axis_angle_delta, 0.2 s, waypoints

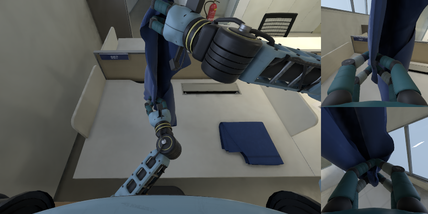R 505 0 1440, 87 50 -3, -46 83 31, 0, tips 19 -2 131, 19 6 132, -19 9 130, -19 -8 130. L 472 26 1117, 95 25 -17, 25 -97 0, 0, tips 19 0 129, 19 -13 134, -19 -9 133, -19 7 132. Base. Head 0 55. Camera 125 -1 1575, 57 0 -82, 0 -100 0

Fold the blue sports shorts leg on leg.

right position: 0.4 -0.9 -0.1; rotation: -0.96 0.22 -0.19 2.6; gripper: 0.0; thumb: 0.0 2.9 -2.1; index: 0.0 -4.2 -3.7; middle: 0.0 -3.7 -2.9; ring: 0.0 3.7 -2.8
left position: 0.5 1.0 1.1; rotation: 0.75 0.47 -0.46 5.4; thumb: 0.0 -2.7 -1.9; index: 0.0 4.8 -3.9; middle: 0.0 4.4 -3.7; ring: 0.0 -4.2 -3.6
base: 0.0 0.0 0.0
head: 0.0 -0.1
